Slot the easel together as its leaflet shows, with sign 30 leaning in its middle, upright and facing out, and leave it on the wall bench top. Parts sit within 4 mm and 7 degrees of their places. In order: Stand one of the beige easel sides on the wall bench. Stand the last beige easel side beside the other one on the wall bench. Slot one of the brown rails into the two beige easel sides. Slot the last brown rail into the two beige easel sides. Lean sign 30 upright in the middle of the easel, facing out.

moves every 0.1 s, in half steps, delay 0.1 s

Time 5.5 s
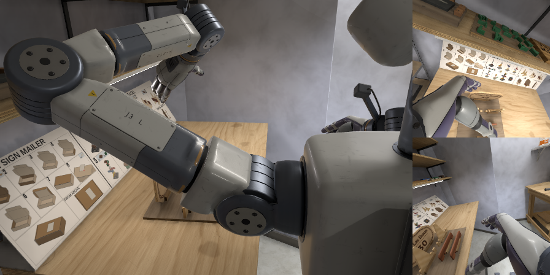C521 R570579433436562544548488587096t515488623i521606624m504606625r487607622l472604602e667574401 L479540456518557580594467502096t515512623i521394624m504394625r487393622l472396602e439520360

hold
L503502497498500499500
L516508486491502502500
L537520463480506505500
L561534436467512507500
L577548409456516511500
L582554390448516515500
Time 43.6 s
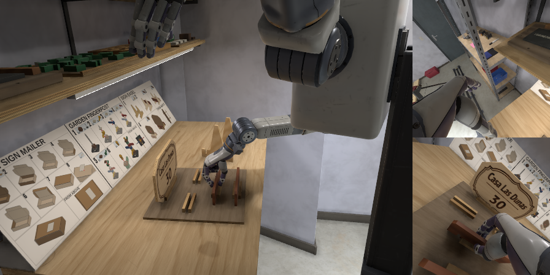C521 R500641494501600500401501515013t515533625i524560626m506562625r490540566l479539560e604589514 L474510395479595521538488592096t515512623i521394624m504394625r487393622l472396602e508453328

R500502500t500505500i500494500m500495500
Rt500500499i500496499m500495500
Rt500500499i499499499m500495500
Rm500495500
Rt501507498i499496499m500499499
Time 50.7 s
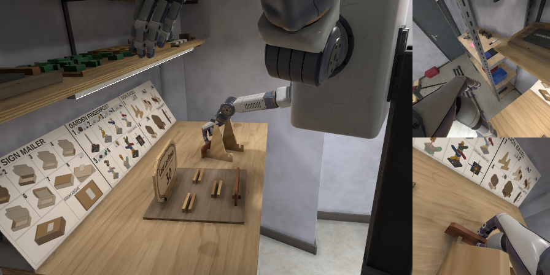C521 R497641588501600503420499560004t516535625i524553626m506556625r490543556l478542551e587571535 L474510395479595521538488592096t515512623i521394624m504394625r487393622l472396602e508452328

R500512500
R500510500
hold
hold
hold
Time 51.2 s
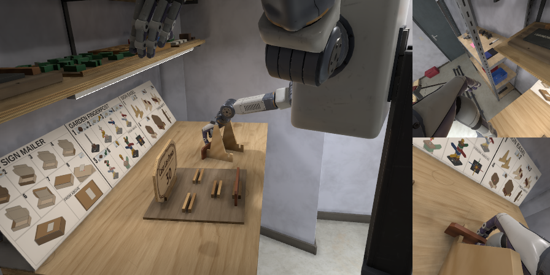C521 R497643588501600503420499560004t515535625i524553626m506555625r490543556l478542551e586571534 L474509395479595521538488592096t515512623i521394624m504394625r487393622l472396602e508452329

Rt503515495i497490496m500494497
Rt501506498i499496498m500498499
Rt500499500i500501500m500501500
Rt500497500i500503500m500503500
Rt500496500i500505500m500505500
R500502500t500487500i502517500m500514500r500498504l500499503
Rt500486500i500519500m500516500r500499503
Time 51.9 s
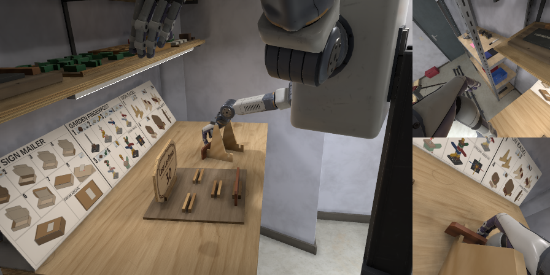C521 R497644588501600503420499560010t515532625i524556625m507559625r490543556l478542551e585572534 L474510395479595521538488592096t515512623i521394624m504394625r487393622l472396602e508452328

Rt500490500r500498507l501498506
Ri499505500l500499504
Rr500500504l500500502
Rr500500502l500500502
Rr500500502l501499502
Rl501499502
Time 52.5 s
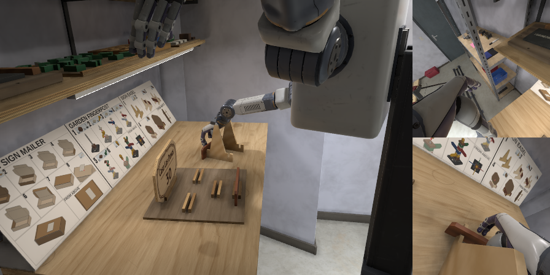C521 R497644588501600503420499560040t515519625i524574626m507574625r490541564l478539558e585572534 L474510395479595521538488592096t515512623i521394624m504394625r487393622l472396602e508452328

Rl500500502
R500498500t500501500r500500501
hold
R500494500
R500486500
R500472500
